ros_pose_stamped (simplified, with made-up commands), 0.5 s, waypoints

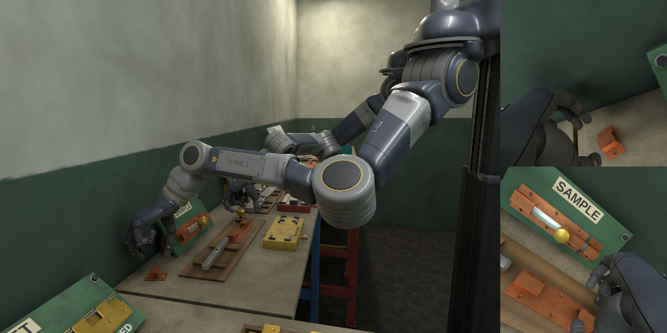R 534 -3 884, -1 0 -100, 100 -3 -1, 27, tips 15 18 110, 16 76 110, 6 44 72, -10 40 64, -21 39 57. L 642 308 884, -1 0 -100, -96 -28 1, 38, tips 15 -20 124, 24 -74 125, 7 -74 125, -10 -40 66, -21 -39 59. Base. Camera 258 921 1192, 26 -95 -17, -97 -26 -1
right_pose: {position: {x: 0.5342, y: -0.0032, z: 0.8835}, orientation: {x: -0.719, y: -0.695, z: 0.003, w: 0.001}}
right_gripper: {position: 0.0266}
right_thumb: {thumb_x: 0.0153, thumb_y: 0.0182, thumb_z: 0.1098}
right_index: {index_x: 0.0158, index_y: 0.0759, index_z: 0.1104}
right_middle: {middle_x: 0.0059, middle_y: 0.0436, middle_z: 0.0719}
right_ring: {ring_x: -0.0099, ring_y: 0.0399, ring_z: 0.0637}
right_little: {little_x: -0.0212, little_y: 0.0391, little_z: 0.0574}
left_pose: {position: {x: 0.6421, y: 0.3076, z: 0.8838}, orientation: {x: 0.800, y: -0.599, z: -0.003, w: 0.004}}
left_gripper: {position: 0.0384}
left_thumb: {thumb_x: 0.0151, thumb_y: -0.0203, thumb_z: 0.1243}
left_index: {index_x: 0.0237, index_y: -0.0737, index_z: 0.1253}
left_middle: {middle_x: 0.0066, middle_y: -0.0737, middle_z: 0.1252}
left_ring: {ring_x: -0.0101, ring_y: -0.0403, ring_z: 0.0660}
left_little: {little_x: -0.0210, little_y: -0.0387, little_z: 0.0594}
base: {forward: 0.0000, left: 0.0000, turn_left: 0.000}

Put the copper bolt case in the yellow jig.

right_pose: {position: {x: 0.5338, y: 0.0008, z: 0.8684}, orientation: {x: -0.719, y: -0.695, z: 0.002, w: 0.001}}
right_gripper: {position: 0.0337}
right_thumb: {thumb_x: 0.0153, thumb_y: 0.0134, thumb_z: 0.1093}
right_index: {index_x: 0.0153, index_y: 0.0801, index_z: 0.1105}
right_middle: {middle_x: 0.0059, middle_y: 0.0440, middle_z: 0.0746}
right_ring: {ring_x: -0.0099, ring_y: 0.0400, ring_z: 0.0664}
right_little: {little_x: -0.0209, little_y: 0.0387, little_z: 0.0589}
left_pose: {position: {x: 0.6427, y: 0.3087, z: 0.8814}, orientation: {x: 0.801, y: -0.599, z: -0.001, w: 0.002}}
left_gripper: {position: 0.0401}
left_thumb: {thumb_x: 0.0151, thumb_y: -0.0195, thumb_z: 0.1244}
left_index: {index_x: 0.0237, index_y: -0.0738, index_z: 0.1254}
left_middle: {middle_x: 0.0068, middle_y: -0.0737, middle_z: 0.1253}
left_ring: {ring_x: -0.0102, ring_y: -0.0405, ring_z: 0.0660}
left_little: {little_x: -0.0216, little_y: -0.0385, little_z: 0.0600}
base: {forward: 0.0005, left: 0.0000, turn_left: 0.000}
